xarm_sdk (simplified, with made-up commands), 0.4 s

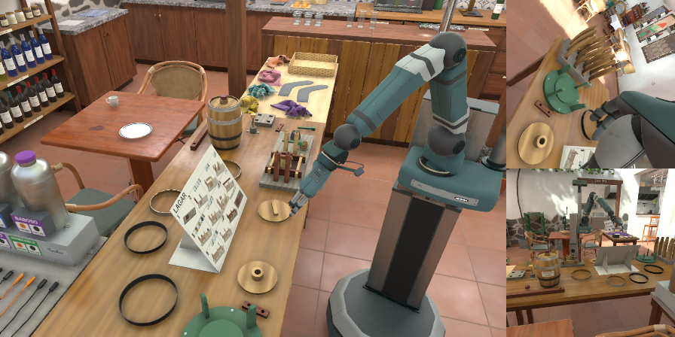R 515 -302 328, -6 -33 -94, 99 -15 0, 75, tips 15 -7 124, 19 99 126, 4 68 118. Base. Camera 1312 29 1049, -69 -44 -57, -54 84 0
arm.set_servo_cartesian([515.3, -301.7, 328.3, -179.7, 19.8, 81.4])
arm.set_gripper_position(665)
arm.move_thumb(15.4, -6.7, 124.4)
arm.move_index(19.2, 99.2, 125.5)
arm.move_middle(3.9, 67.6, 118.2)
base.move(0.0, 0.0, 0.0)

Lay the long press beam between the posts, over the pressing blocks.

arm.set_servo_cartesian([514.9, -301.6, 328.6, -179.7, 19.8, 81.3])
arm.set_gripper_position(850)
arm.move_thumb(15.4, -11.4, 122.6)
arm.move_index(21.2, 106.2, 124.5)
arm.move_middle(3.8, 106.8, 125.5)
